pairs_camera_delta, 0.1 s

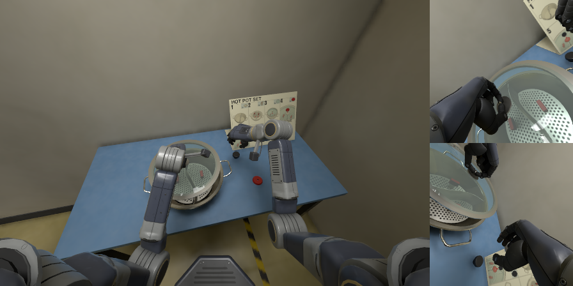R 101 5 687, 4 40 91, -87 -44 23, 26, tips 15 26 125, 21 67 125, 4 67 125, -13 68 122, -28 70 109. L -135 82 647, -3 61 79, 21 78 -60, 0, tips 18 -39 107, 19 -54 109, 7 -45 62, -10 -43 56, -22 -42 51. Base. Head 0 47. Camera 1490, 0 -68 -73

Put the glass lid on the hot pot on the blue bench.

R: position x=+0 y=+0 z=+0 grip=-1 thumb thumb_x=+0 thumb_y=+0 thumb_z=+0 index index_x=+0 index_y=+0 index_z=+0 middle middle_x=+0 middle_y=+0 middle_z=+0 ring ring_x=+0 ring_y=+0 ring_z=+0 little little_x=+0 little_y=+0 little_z=+0 | L: position x=+9 y=+1 z=-3 rotation rx=-0.2 ry=+0.3 rz=-0.1 thumb thumb_x=+3 thumb_y=-19 thumb_z=-14 index index_x=+4 index_y=+18 index_z=-15 middle middle_x=+0 middle_y=+0 middle_z=+0 ring ring_x=+0 ring_y=+0 ring_z=+0 little little_x=+0 little_y=+0 little_z=+0 | base forward=+0 left=+0 turn_left=+0.0
